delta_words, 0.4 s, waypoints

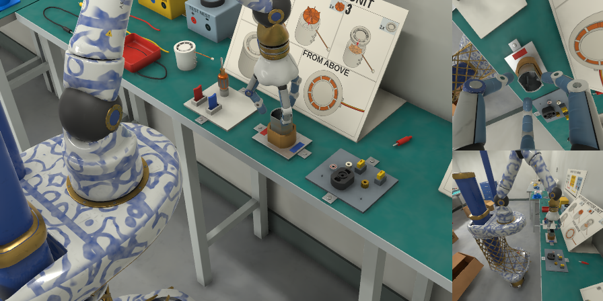R 49 937 1148, 4 100 0, 96 -4 -26, 54, tips 0 -35 146, 30 17 146, -30 18 146. Base. Camera 1031, -5 67 74, 100 7 0

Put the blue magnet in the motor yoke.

R left 12 up 7 away 9 cw 2 close 20t500511500i490495500m510494500 B500500500
